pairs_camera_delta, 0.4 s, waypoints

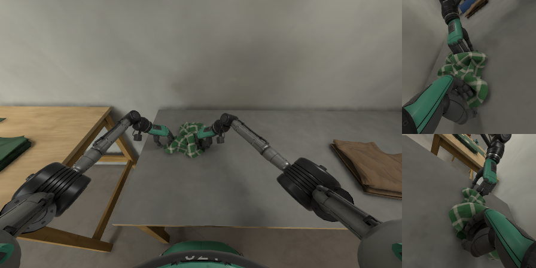R 13 67 717, -2 70 71, -96 -20 17, 20, tips 15 30 124, 21 65 126, 4 65 125, -13 65 122, -28 67 109. L -193 57 725, 1 71 71, -95 23 -21, 26, tips 15 -26 124, 21 -67 125, 4 -67 125, -12 -68 121, -27 -70 109. Base. Head 0 42. Camera 578, 0 -70 -71

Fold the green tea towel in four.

R: position x=+1 y=+2 z=+1 rotation rx=+0.1 ry=-0.2 rz=-0.1 grip=+2 thumb thumb_x=+0 thumb_y=-2 thumb_z=+0 index index_x=+0 index_y=+1 index_z=+0 middle middle_x=+0 middle_y=+0 middle_z=+0 ring ring_x=+0 ring_y=+1 ring_z=+0 little little_x=+0 little_y=+0 little_z=+0 | L: position x=-2 y=+2 z=+2 rotation rx=-0.1 ry=-0.1 rz=+0.0 thumb thumb_x=+0 thumb_y=+0 thumb_z=+0 index index_x=+0 index_y=+0 index_z=+0 middle middle_x=+0 middle_y=+0 middle_z=+0 ring ring_x=+0 ring_y=+0 ring_z=+0 little little_x=+0 little_y=+0 little_z=+0 | base forward=-1 left=+0 turn_left=+0.0 | head pan=-0.2 tilt=+0.0
